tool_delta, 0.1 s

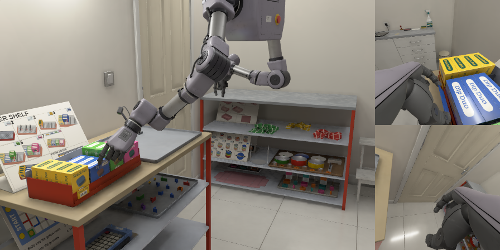R 187 339 2067, 0 100 0, -40 0 92, 31, tips 15 15 124, 23 77 125, 5 43 74, -11 40 66, -27 38 59. L -298 433 1217, -46 86 20, 31 -6 95, 38, tips 15 -10 124, 24 -81 126, 5 -44 68, -12 -41 61, -27 -38 55. Base. Camera 558, 0 25 97, 100 1 0

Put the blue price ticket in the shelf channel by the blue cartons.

R500500500500500500501t500500500i500500500m500500500r500500500l500500500 L480497536500501500485t500496500i500503500m500500500r500500500l500500500 B500500500
